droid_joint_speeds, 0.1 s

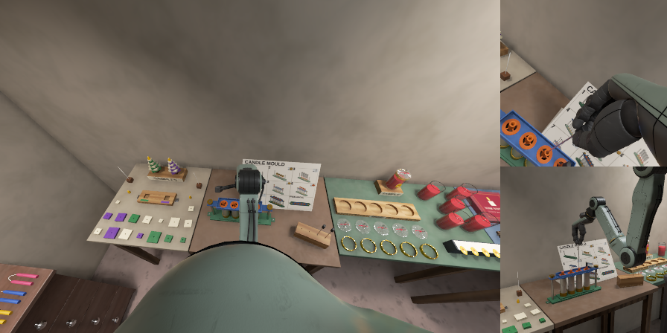R joints 11 4 134 2 -100 -2, 525 -59 338, 3 0 -100, 99 -14 3, 3, tips 19 45 148, 30 66 150, 8 68 150, -13 51 69. Torso joints 824. Base. Camera 105 -13 998, 62 -11 -78, -17 -99 0

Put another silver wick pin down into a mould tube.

[0.03, -0.09, -0.11, 0.05, 0.15, 0.01, 1.00, 0.000, 0.000, 0.000, 0.000, 0.000, 0.000, 0.000, 0.000, 0.000, 0.000, 0.000, 0.000, 0.000, 0.000, 0.000, 0.00]
